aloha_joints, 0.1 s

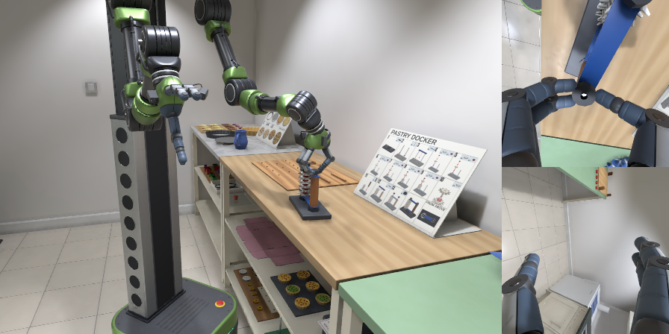R joints 35 9 121 0 -106 -1, 533 -537 375, 74 -50 -45, 37 -25 89, 126, tips 0 -75 146, 12 74 147, -12 74 147. L joints -26 28 65 -38 -86 -99, 615 28 152, -1 -1 -100, 59 81 -2, 21, tips 0 19 129, 12 -19 131, -12 -19 131. Torso joints 824. Base. Camera 966 -1069 482, -46 85 -26, 88 48 1
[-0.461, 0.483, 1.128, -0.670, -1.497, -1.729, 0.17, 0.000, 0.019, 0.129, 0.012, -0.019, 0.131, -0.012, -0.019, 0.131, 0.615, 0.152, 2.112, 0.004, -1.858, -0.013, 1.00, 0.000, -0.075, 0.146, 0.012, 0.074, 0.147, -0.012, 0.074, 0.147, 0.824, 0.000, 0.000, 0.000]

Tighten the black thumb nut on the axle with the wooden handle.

[-0.423, 0.359, 1.322, -0.467, -1.160, -2.368, 0.04, 0.000, 0.011, 0.125, 0.012, -0.012, 0.128, -0.012, -0.013, 0.128, 0.615, 0.152, 2.111, 0.004, -1.857, -0.013, 1.00, 0.000, -0.075, 0.146, 0.012, 0.074, 0.147, -0.012, 0.074, 0.147, 0.824, 0.000, 0.000, 0.000]
